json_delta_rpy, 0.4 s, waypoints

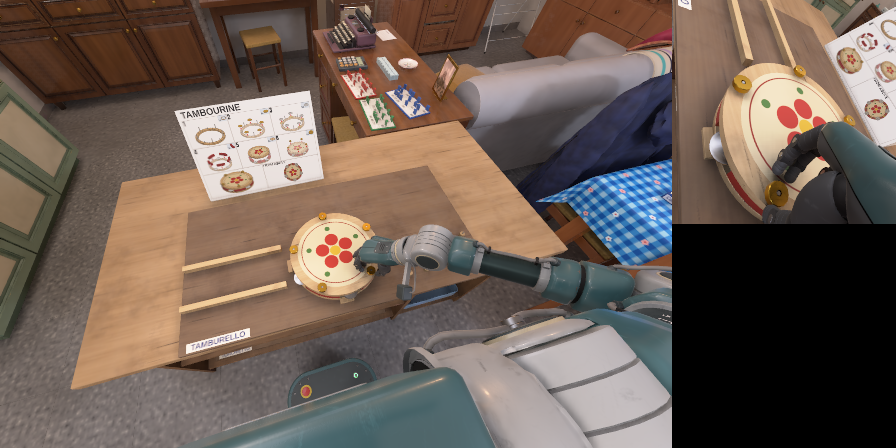R 347 -183 79, 0 -1 -100, 67 75 -1, 29, tips 15 24 124, 24 69 125, 6 69 125, -10 40 63, -21 39 59. Base. Camera 119 -24 722, 52 -14 -84, -27 -96 0

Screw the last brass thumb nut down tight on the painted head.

{"arm": {"position": {"x": -0.4, "y": -0.4, "z": 0.2}, "rotation": {"roll": 0.7, "pitch": 0.4, "yaw": 39.2}, "grip": 0.30, "thumb": {"thumb_x": 0.2, "thumb_y": 0.3, "thumb_z": 0.1}, "index": {"index_x": 0.0, "index_y": -0.7, "index_z": 0.0}, "middle": {"middle_x": 0.0, "middle_y": -0.3, "middle_z": 0.0}, "ring": {"ring_x": 0.0, "ring_y": -0.3, "ring_z": 2.1}, "little": {"little_x": 0.1, "little_y": 0.2, "little_z": 0.7}}, "base": {"forward": -0.1, "left": 0.1, "turn_left": 0.0}}
